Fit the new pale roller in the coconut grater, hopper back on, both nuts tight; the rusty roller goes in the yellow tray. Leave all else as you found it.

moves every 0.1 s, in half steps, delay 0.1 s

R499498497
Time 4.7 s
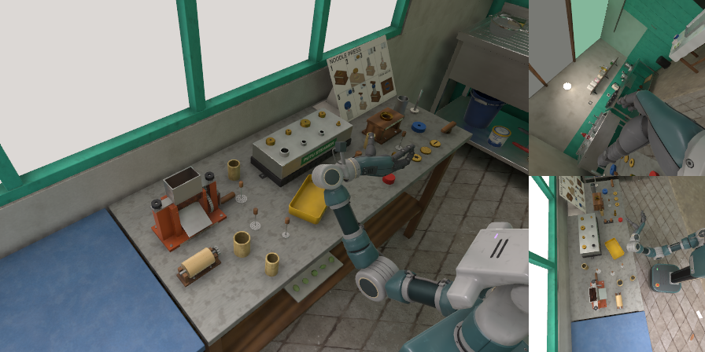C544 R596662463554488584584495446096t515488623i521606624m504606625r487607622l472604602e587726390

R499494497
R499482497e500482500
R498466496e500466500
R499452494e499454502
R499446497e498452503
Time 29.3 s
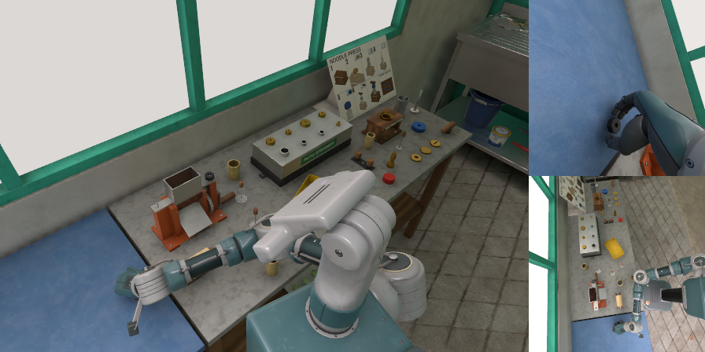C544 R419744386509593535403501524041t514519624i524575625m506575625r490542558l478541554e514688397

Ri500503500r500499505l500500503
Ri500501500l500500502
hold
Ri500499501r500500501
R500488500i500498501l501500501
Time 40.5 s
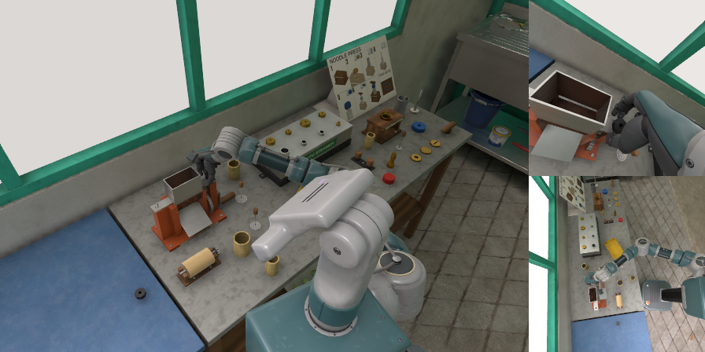C544 R461704467492599494447500585033t514523624i524571625m506572625r490540566l478539560e557671423

Ri500501500
hold
hold
Rt501502500i500498500m500497500
R499498497500498500500t501505500i500496500m500495500
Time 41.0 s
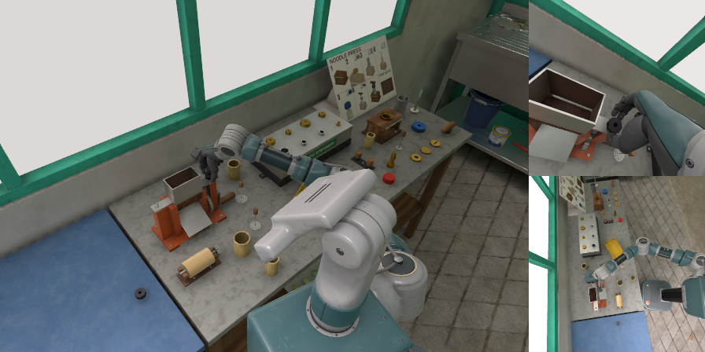C544 R462704469491599494447501585032t514523624i524570625m506570625r490540566l478539560e557671423

Rm500495500
R499498497500496500500t500501500i500496500m500495500
R499496497502484501500t500499500i500496500m500498500
R499496497502470501500i500496500m500500499
R499494497500462500500t500506499i500499500m500497499r500500499
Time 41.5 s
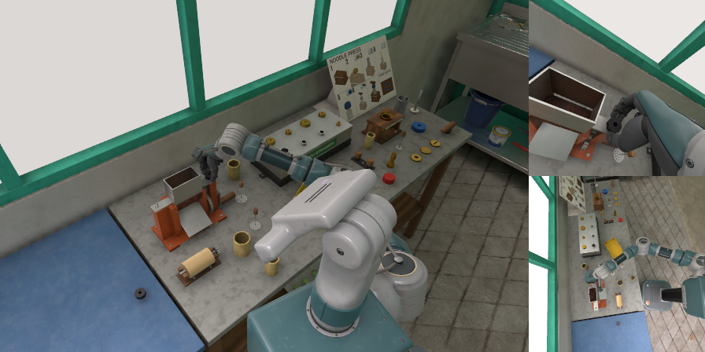C544 R462704469491599493443500582026t515524625i524566625m506565626r490540566l478539560e558671423

R498492496500462500500t501516497i499496499m500493498r500500497l501501498
R499488497500474500500t502519495i499494498m500491497
R499484497r500500497l501500497
R499478497i499492497m500490496r500500497l501500497
R500474496r500500497
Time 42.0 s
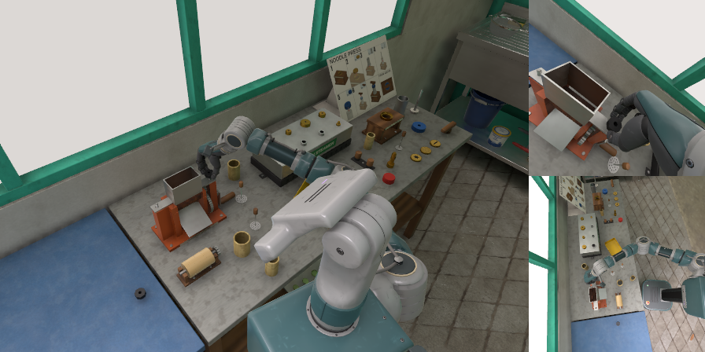C544 R463703469493599491425501566023t515527624i524565625m506565626r490540564l479540558e558670423

R509466496500502500500r500500497l500500498
R524462499500506500500i498492498r500500497l500500498e520480506
R551466502500514500500
R574478502500520500500r500501497l500501498
R591498506500522500500t501518495m499490496l500501498
